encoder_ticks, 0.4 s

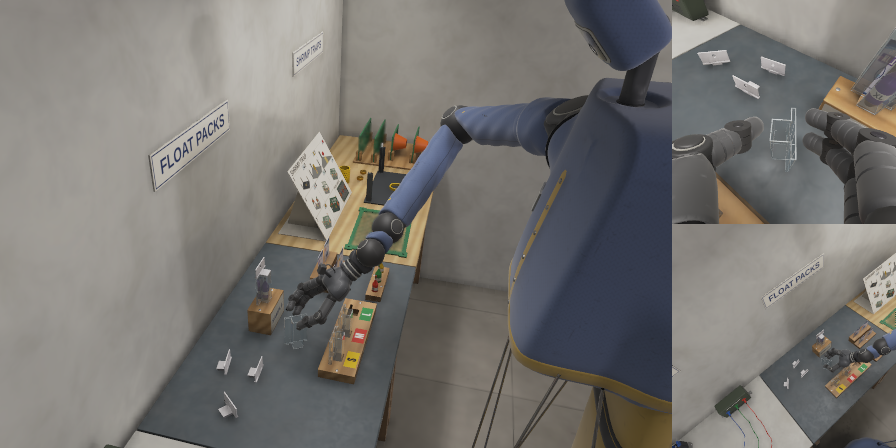R joints 60 58 -106 119 3 -34 162, 687 -157 107, 63 44 -64, 57 -82 1, 46, tips 0 -35 177, 15 33 178, -15 34 178. Torso joints 939. Base. Camera 288 994 1103, 22 -84 -50, -96 -27 3
2728,2713,846,3407,2078,1657,3892,46,0,-35,177,15,33,178,-15,34,178,939,0,0,2048

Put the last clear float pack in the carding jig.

2710,2700,834,3382,2111,1668,3871,46,0,-35,177,15,34,178,-15,34,178,939,0,0,2048
